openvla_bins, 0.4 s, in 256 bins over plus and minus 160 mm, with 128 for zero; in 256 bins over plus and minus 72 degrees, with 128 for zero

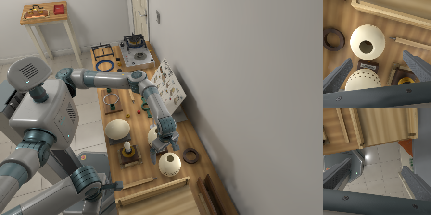R -222 380 777, -2 65 76, -2 76 -65, 128. L 12 246 1065, -3 65 76, -77 47 -44, 128. Base. Camera 1166, 2 -65 -76

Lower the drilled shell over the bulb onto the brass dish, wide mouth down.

128 128 128 128 128 128 255 142 138 141 129 119 116 255 128 128 128
